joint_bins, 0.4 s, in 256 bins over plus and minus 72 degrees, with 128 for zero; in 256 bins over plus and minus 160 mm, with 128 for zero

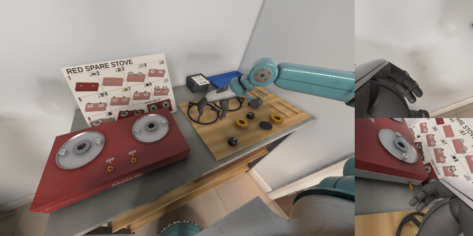R joints 119 83 -107 122 98 -52 -9, 453 -300 930, 0 0 -100, 70 72 0, 66, tips 15 7 124, 24 87 125, 7 87 125. L joints 110 81 -84 92 74 -72 31, 544 522 1007, 0 0 -100, -95 -31 0, 22, tips 15 -28 124, 23 -65 125, 7 -65 125. Torso joints 221. Base. Head -23 46. Camera 179 -31 1276, 64 -27 -72, -39 -92 0

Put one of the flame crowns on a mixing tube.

123 147 131 114 144 120 90 174 128 128 128 128 128 128 128 128 128 128 128 128 128 128 128 128 60 128 128 128 128 128 128 128 128 128 128 128 128 128 128 128
